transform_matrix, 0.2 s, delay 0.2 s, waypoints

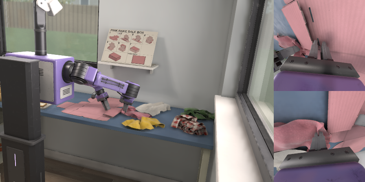R 564 -323 24, 23 18 -96, -9 98 17, 3. L 535 -188 23, 6 -45 -89, 40 83 -40, 16. Base. Camera -1036 -935 629, 92 30 -25, 33 -94 7
right matrix: -0.970 -0.086 0.227 0.564 -0.044 0.982 0.183 -0.323 -0.239 0.168 -0.956 0.024; gripper: 0.003
left matrix: -0.917 0.396 0.057 0.535 0.329 0.828 -0.455 -0.188 -0.227 -0.398 -0.889 0.023; gripper: 0.016
base: 0.000 0.000 0.000

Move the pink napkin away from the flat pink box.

right matrix: -0.972 -0.086 0.221 0.565 -0.046 0.982 0.181 -0.324 -0.232 0.166 -0.958 0.022; gripper: 0.000
left matrix: -0.991 0.115 0.065 0.542 0.076 0.897 -0.436 -0.190 -0.109 -0.427 -0.898 0.017; gripper: 0.024
base: 0.000 0.000 -0.001
